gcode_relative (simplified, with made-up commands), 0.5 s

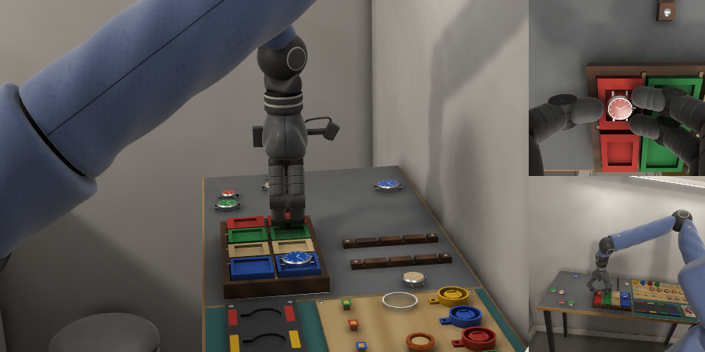R 683 -48 37, -1 1 -100, -63 -78 0, 25, tips 0 -24 158, 15 23 160, -15 24 160. Base. Camera -157 -1076 550, 58 75 -32, 78 -62 -5

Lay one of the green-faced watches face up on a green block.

G91 G1 X3.8 Y62.5 Z21.9 A-0.2 B-0.2 C12.6 S48.4
M100 (thumb) 0.0 -12.6 2.0
M100 (index) 0.0 11.1 -0.2
M100 (middle) 0.0 10.7 -0.2
